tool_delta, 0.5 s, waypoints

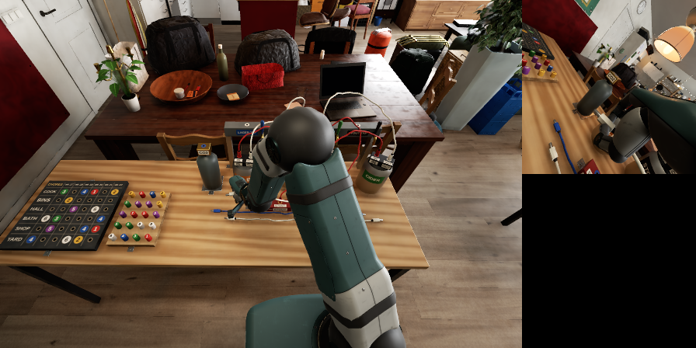R -96 726 525, -15 96 24, -42 -28 87, 1, tips 24 35 105, 18 58 107, 7 45 63. Base. Camera 949, 0 76 65, 100 0 0

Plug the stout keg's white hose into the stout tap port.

R342490372491462497499t499523486i505479485m500500500
